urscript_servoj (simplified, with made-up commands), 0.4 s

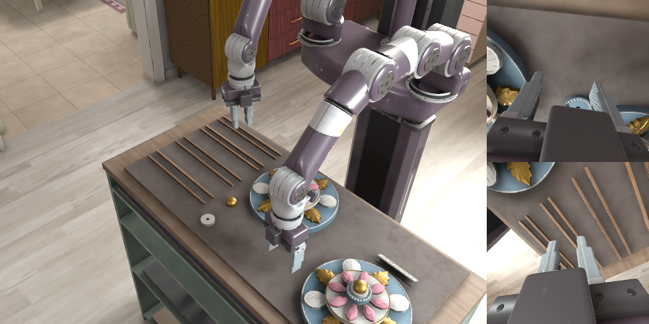R joints -5 10 48 92 0 30 -59, 406 -157 1035, -1 0 -100, 91 -42 -1, 27. L joints 0 72 3 61 0 44 -6, 590 191 931, 0 0 -100, -10 -100 0, 69. Torso joints 843. Base. Camera 1132 648 1834, -51 -56 -66, -74 67 0
right: servoj([-0.0949, 0.1806, 0.8318, 1.6084, -0.0075, 0.5269, -1.0322])
right: rq_move(181)
left: servoj([0.0028, 1.2487, 0.0536, 1.0624, -0.0050, 0.7740, -0.0981])
left: rq_move(67)
set_torso([0.843])
set_base([0.000, 0.000, 0.0000])

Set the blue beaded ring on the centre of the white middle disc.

left: servoj([-0.0150, 1.1660, 0.1081, 1.1756, -0.0067, 0.6897, 0.2085])
set_base([0.000, 0.000, 0.0001])
